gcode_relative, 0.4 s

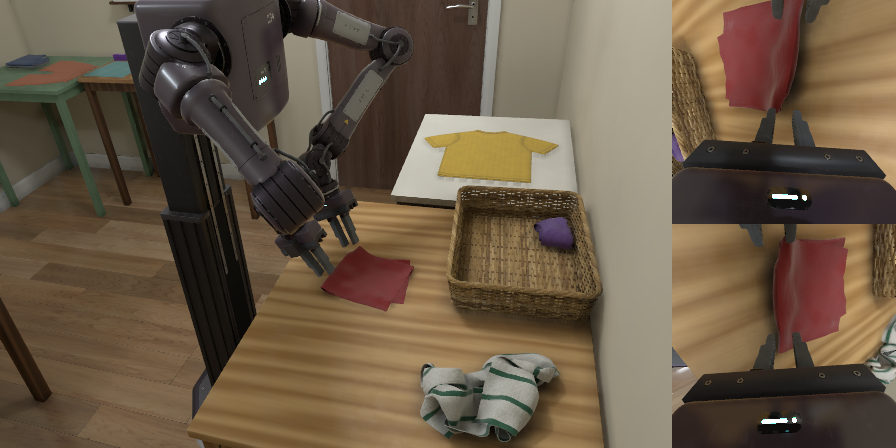R 237 -69 46, 49 4 -87, 86 -18 48, 24. L 262 55 47, 44 -22 -87, -86 17 -48, 24. Base. Camera 620 -1000 820, -29 79 -54, 95 30 -8

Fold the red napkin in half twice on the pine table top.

T1 G91 G1 X-6.3 Y-10.1 Z37.1 A-0.2 B1.4 C0.0 S28.0
T2 G91 G1 X-3.9 Y-8.8 Z36.5 A0.6 B2.0 C0.1 S28.5
